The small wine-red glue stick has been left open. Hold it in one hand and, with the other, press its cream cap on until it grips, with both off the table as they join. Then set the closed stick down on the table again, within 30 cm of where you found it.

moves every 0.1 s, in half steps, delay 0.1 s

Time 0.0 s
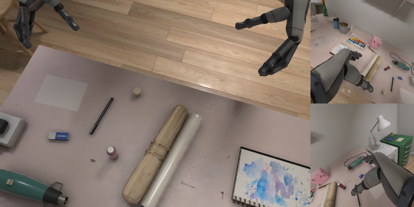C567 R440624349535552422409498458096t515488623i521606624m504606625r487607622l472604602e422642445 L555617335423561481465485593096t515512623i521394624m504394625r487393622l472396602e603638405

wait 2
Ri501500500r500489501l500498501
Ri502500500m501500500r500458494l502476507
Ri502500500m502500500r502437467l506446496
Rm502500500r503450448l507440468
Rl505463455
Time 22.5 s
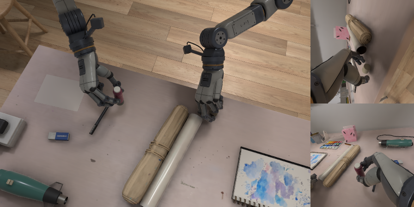C567 R476663327567570477467501406019t515530625i524563625m506563625r490543556l478542551e424637424 L549686326550579463560500580045t515483625i524424625m506423625r490460566l479461559e595644402

L496506505
hold
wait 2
Lt500494500i500505500m500505500
Rt502514496i500493498m500494498
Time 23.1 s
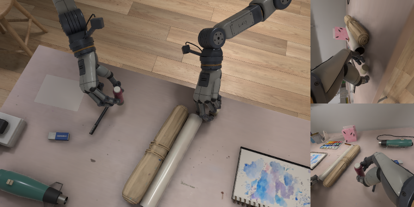C567 R476663327567570477467501406019t515530625i524563625m506564625r490543556l478542551e424637424 L549687327550579463560500580044t515483625i524424625m506423625r490460566l479461559e595644402

Lt500495500i500505500m500505500
Lt500495500i500505500m500505500
Lt500495500i500505500m500505500
Lt500495500i500505500m500505500
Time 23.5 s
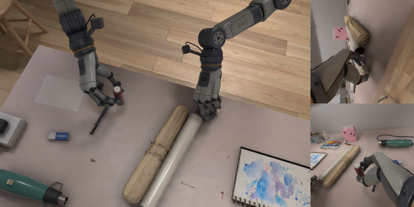C567 R476663327567570477467501406019t516530625i525563625m506564625r490543556l478542551e424637424 L549687326550579463560500580030t515476625i524431625m506431625r490460566l479461559e595644402

Lt500495500i500505500m500505500
Lt500495500i500505500m501505500
Lt500500499i500501500m501505500
Lt500495498i499502499m500501499
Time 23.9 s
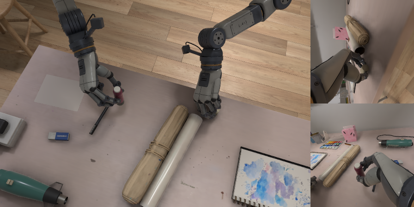C567 R476663327567570477467501406019t516530625i525563625m506564625r490543556l478542551e424637424 L549687326550579463560500580022t515472625i524435626m506436626r490460566l479461559e595644402

Lt501488497i499505499m499503498r500500498l500500498
Lt502481495i499508498m499506497r500500497
L500496500t502482495i499509497m500508497r500500497l501500497
L501486503i499510497r500500497
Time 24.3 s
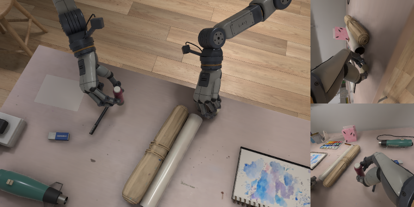C567 R476663327567570477467501406019t516530625i525563625m506564625r490543556l478542551e424637424 L549687327550579463560500580020t515470624i524435626m506436625r490460564l479461557e595644402

L502468505t501483495r500500497l501499498
L502454505r500500497l500500498
L498456504501498503500r500500497l500500498
L491470500504496506500
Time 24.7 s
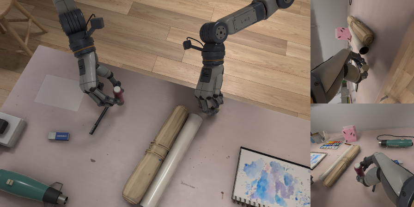C567 R476663327567570477467501406019t516530625i525563625m506564625r490543556l478542551e424637424 L549680327549579463560500580019t515470624i524436625m507436625r490460560l479460555e596642401

L482476497510494513500t502483495r500499497l500499498
L468470493516492524500
L460462491518490529500
L458460491520490530500t503483495r499499499l500499499e470500463
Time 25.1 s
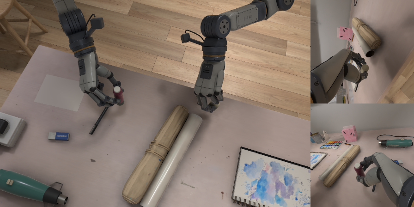C567 R476663327567570477467501406019t516530625i525563625m506564625r490543556l478542551e424637424 L544673327540587472556501583019t515470624i524436625m507437625r491459557l479459552e592643396

L456460490520490530500
L458462491519490532500
L458464491519490532500r500499499l500499499
L458462491520488530500
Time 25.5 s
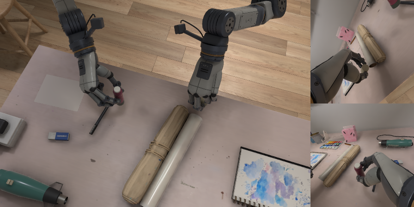C567 R476663327567570477467501406019t516530625i525563625m506564625r490543556l478542551e424637424 L534665325520597488549500587019t515470624i524436625m507437625r490458557l478459552e585643389

L458462491520488530500
L458464491519490532500
L457466493519490532500
L457466493518490529500
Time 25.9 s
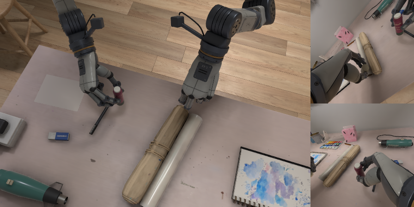C567 R476663327567570477467501406019t516530625i525563625m506564625r490543556l478542551e424637424 L524657324497600504542498591019t515470624i524436625m507437625r490458556l478458551e576643383

L458468491518490529500
L456470490518488529500
L456470492520488530500
L455470494520490530500
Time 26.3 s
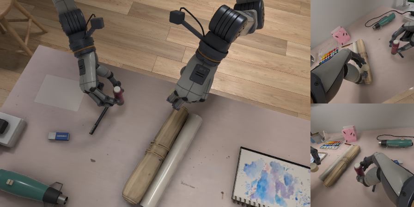C567 R476663327567570477467501406019t516530625i525563625m506564625r490543556l478542551e424637424 L513650322474595517535493593019t515470624i524436625m507437625r490458556l478458551e567642379

L455474494518490529500
L455476494518488529500
L450480496519488532500
L447482497519490532500
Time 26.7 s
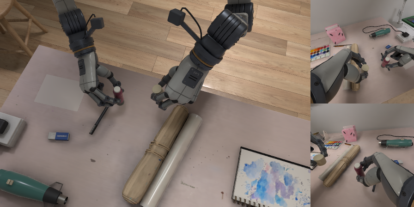C567 R476663327567570477467501406019t516530625i525563625m506564625r490543556l478542551e424637424 L502644321451583527530487595019t515470624i524436625m507437625r490458556l478458551e559642377

L452492499516490529500
Rt503514496i498493498m499493497 L457504499515490526500e490508509
L469514502512492518500e508508508
Re494494498 L484516502508496512500e510508507
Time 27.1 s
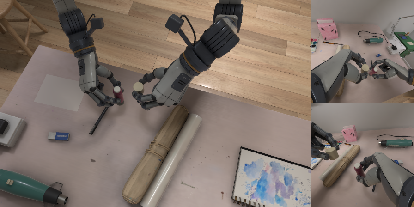C567 R476663327567570477467501406019t517530625i524563625m506563625r490543556l478542551e424637424 L492642321434568532526481595019t515470624i524436625m507437625r490458556l478458551e556643379

L493512501503498508500e508506508
hold
hold
Rt500514496m500495498
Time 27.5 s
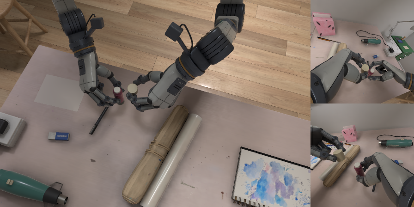C567 R476663327567570477467501406019t517530625i524563625m505563625r490543556l478542551e424636424 L490644322430564533526480594019t515470624i524436625m507437625r490458556l478458551e557644380

hold
L495500502503500499500
L488500503
L478502506505500498500
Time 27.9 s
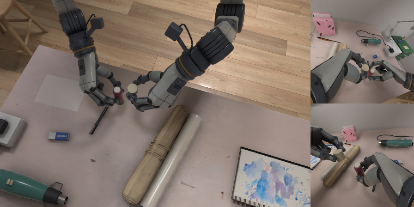C567 R476663327567570477467501406019t517530625i524563625m505563625r490543556l478542551e424636424 L489644322430564534526478594019t515470624i524436625m507437625r490458556l478458551e556644379

L468504508506500496500e495490487
L462506507506500496500e496486485
R500498500 L464508508508500497500e492488488
L468510508508502497500e493490491
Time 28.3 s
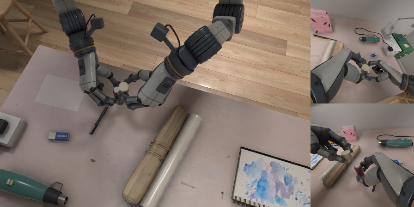C567 R476663327567570477467501406019t517530625i524563625m505563625r490543556l478542551e424636424 L482645324432564537525474593019t515470624i524436625m507437625r490458556l478458551e555642377

L481512505e501492492
Rt499514496 L493510501503500499500e505496498
L497512501e504502502
L498514499
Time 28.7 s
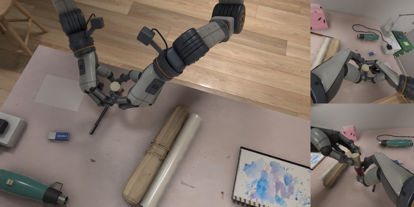C567 R476663327567570476467501406019t516530625i524563625m505563625r490543556l478542551e424636424 L479647325433563539526470592019t515470624i524436625m507437625r490458556l478458551e555641376

L499512497
L501508498
L500508500t504483495i498510497r500499500
L499506502
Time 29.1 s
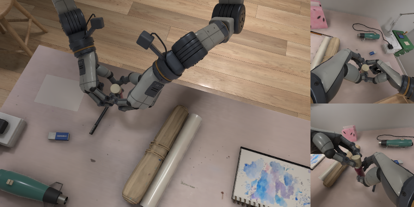C567 R476663327567570477467501406019t515530624i524563625m505563625r490543556l478542551e424636424 L478650324433563539526470592019t516470624i524436625m507437625r490458556l478458551e555641376

L501504507
L502502510498500499500
L503502508496500500500t501483495m499506498
L502502510490500502500
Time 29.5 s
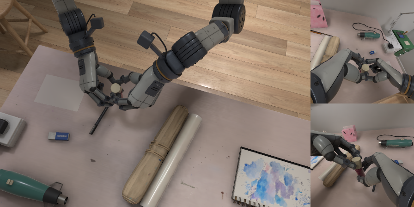C567 R476663327567570477467501406019t514530624i524563625m505564625r490543556l478542551e424636424 L479650326433564539525471592019t517471624i524436625m506437625r490457556l478458551e556643378

Rt503514496 L502504510482500505500
L502504505477500508500
L500506500476498505500
L499506497483498504500
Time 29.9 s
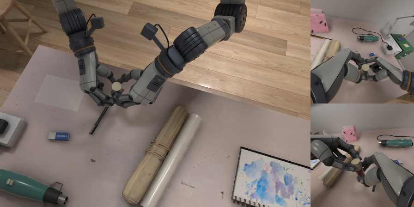C567 R476663327567570476467500406019t514529625i524562625m505563625r490543556l478542551e424636424 L479651327431566529526485595019t516470624i524436625m506437625r490457556l478458551e559647383

L499506497492500503500
L499506497
hold
Lt500483495m500505498
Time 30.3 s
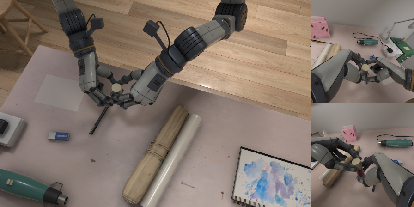C567 R476663327567570477466501406019t515530624i524563625m505563625r490543556l478542551e424636424 L479652326429566525526491596019t517471624i524436625m506438625r490457556l478458551e560648384

hold
hold
Rt503522492i498488496m500490496r500500501 L500504500t501474491i498515495m500509496
Rt504531487i498483494m500486494 L499508502t502468486i497518493m500512494
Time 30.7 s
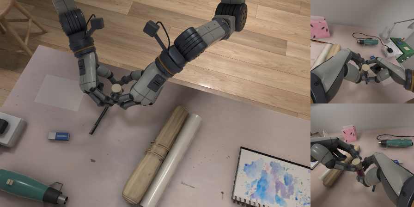C567 R476663327567570477467501406019t515530624i524563625m505563625r490543556l478542551e424636424 L479652326429566525526491596019t516470624i524436625m506438625r490457556l478458551e560648384

Rt504532486m500485493 L499514502t502467486m500513494
Rt504532486i497482493m500484493r499500500 L499518502t503467486i496519493m499514494
Ri497482493 L499520502
Rr500500499 L499522502
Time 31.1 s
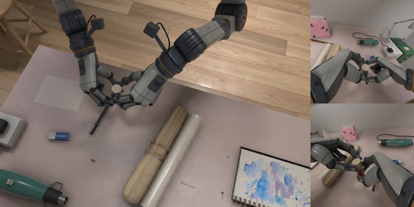C567 R476664327567570477467501406017t515531624i523563625m506563625r490543556l478542551e424636424 L479653326429566525526492596018t516470624i524436625m506438625r490457556l478458551e560648385

L500522504
L500522504
hold
Lt501467486
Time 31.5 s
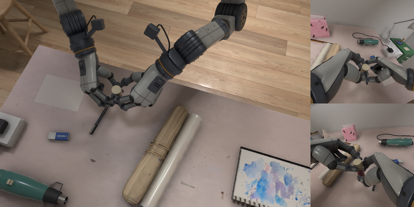C567 R476664327567571477467501406017t514531624i524563625m506563625r490543556l478542551e424636424 L479654326428565524526492596018t517470624i523436625m505438625r490457556l478458551e560648385

hold
hold
Rt506528489i497484494m500486494 L500508504t499471489i498517495m501511496
Rt506524491i497486495m500488495 L501498503t498475490i498515495m501509496
Rt505522492m500489495 L499492502t498477492i498514495m501509497
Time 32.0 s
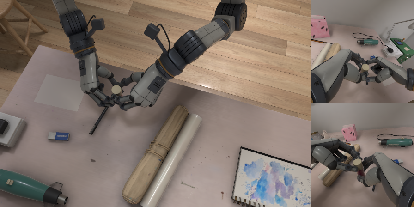C567 R476663327567570477467501406017t514531624i524563625m506563625r490543556l478542551e424636423 L479654326429566524526492596018t517470624i524436626m506438625r490457556l478458551e560648384

Rt505521493i498487496m500490496 L499490502t498479493m500508497
Rt504520493i498488496 L499492502t499480494i498513496
Rm500492497 L497494501t500481494
Rt503519494i498489497 L497496501t501481494i498512496m500508497
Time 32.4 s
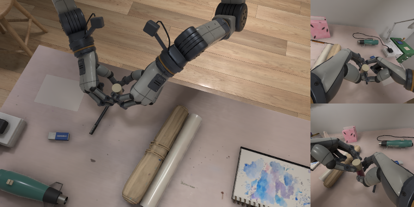C567 R476662327568570476467500406018t516530624i524563625m506562625r490543556l478542551e424636423 L479652326429566525526491596019t514470624i524436626m506437625r490457556l478458551e559647383

Rm500493498 Lt501482494
Ri499490497
Rt502519494m500494498
Rt502518495 Lt501487497i499509498m500505498
Rt501517495i498491497 Lt500495499i500503499m500502499
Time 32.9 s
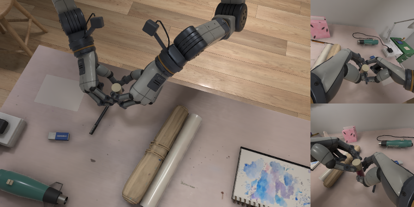C567 R476662327567570476467500406018t516529624i524563626m506562625r490543556l478542551e424636424 L479651326430566525526490596019t514470624i524436626m506437625r490457556l478458551e559647383

Rm500495498 Lt500501500i500499500m500499500
Rt501516495 Lt500503500i500497500m500496500
Lt500505500i499495500m500495500
Lt501510499i499490499m500489500r500502503l501502502
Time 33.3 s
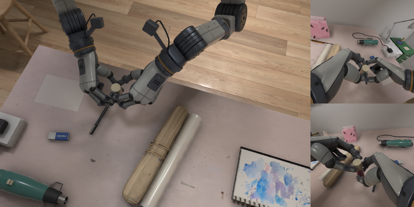C567 R476663327567570477466501406018t516529625i524563625m506562625r490543556l478542551e424636424 L479651326429566525526491596024t513473625i524434626m506435625r490457556l478458551e559647383

Lt501508500i499492500m500492500r500502506l501503504
Lt501504500i500496500r500502506l500501504
Lr500500502l500501503
Lr500500502
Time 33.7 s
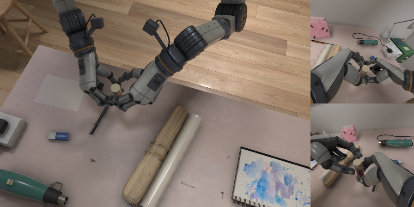C567 R476663327567570477467501406018t516529624i524563626m506562625r490543556l478542551e424636424 L479651326429566525526491596041t514481624i524425626m506426625r490459562l478460555e559647383

Rm500495499 L503498499t501505500i500495500m500495500r500500502l500500502
L515488496498496499500t501510500i500490500m500490500l500500502
Ri499492497 L527472492496492498500r500500502
L543456490494488498500r500500502l500500502
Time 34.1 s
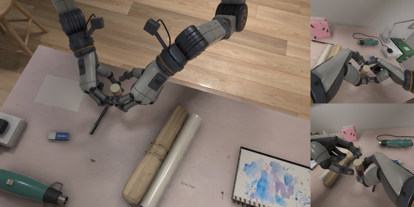C567 R476663327567570477467501406018t516529624i524563626m506563625r490543556l478542551e424636424 L481649325429566523524491597054t515487625i524418626m506419625r490459564l478460557e561647383

L555442489493486497500t500502500
R498500490499504502500 L559438495493484497500l501500501
R498500475499510502500 L558434497494484498500l501500501
R497502451497518503500 L553440499494486498500
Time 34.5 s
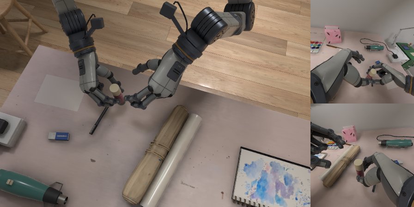C567 R475663325566570475464500407018t516530624i524563625m506563625r490543556l478542551e425637422 L492637323429569512513496599060t515491624i524416626m506416625r490459566l479460559e567644381

R494504432496526505500 L543450501494488498500
R493506425496530505500 L532464503497492497500
R492508423496532505500 L519478502499496497500
R492514423496532505500 L506490501498498499500
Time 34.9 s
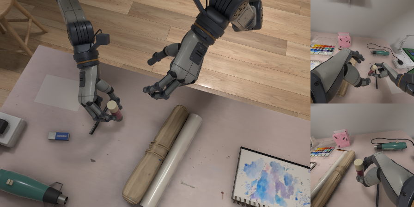C567 R474664310558571461448496415018t516530624i524563625m506563625r490543556l478542551e437639413 L501627323430571504505499600060t515491624i524416626m506416625r490459566l479460559e570642379

R494520423496532505500
R495532430494530504500 L500500500
R496540439495528502500
R500542461497518501500e554480467
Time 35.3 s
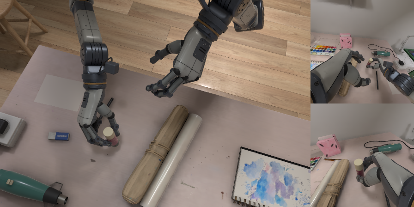C567 R472670294546571447430492429018t516530624i524563625m506563626r490543556l478542551e454637402 L501626323430571503504500600060t515491624i524416626m506416625r490459566l479460559e570642379

R501536483499506502500e524482480
R498532495e511490490
R498526499e507494494
R500518500e504496495
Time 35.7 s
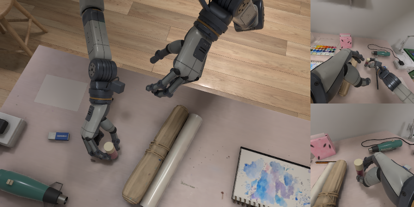C567 R472677290543571444426492433018t516530624i524563625m506563626r490543556l478542551e457634399 L501627323430571503504500600060t515491625i524416626m506416625r490459566l479460559e570642379

R500512500e502496496 L500500500
Re501498498
hold
Rt501514496m499494497
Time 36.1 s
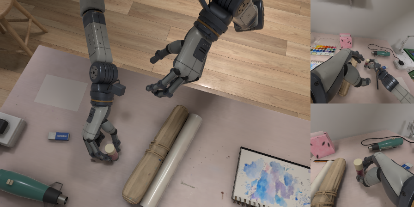C567 R472679289543571444426491433018t516530624i524563625m506563625r490543556l478542551e458634399 L501626323430571503504500600060t515491624i524416626m506416625r490459566l479460559e570642379

hold
Rt501511497i499493498m500495498
Rt500504499i500498499m501499500
Rt500499500i500501500m501501501
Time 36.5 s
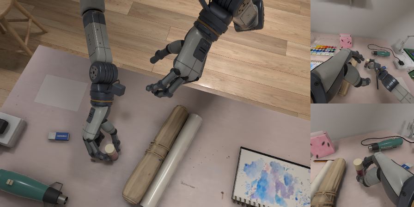C567 R472679290543571444426491433019t516529624i524563625m506563625r490543556l478542551e458634399 L501627323430571503504500600060t515491625i524416626m506416625r490459566l479460559e570642379

Rt500497500i500503500m500504500
Rt500495500i500505500m500505500
Rt499488500i500513500m500514500r500498504l501498502
Rt499490500i499510500m500511500r500499504l500499503
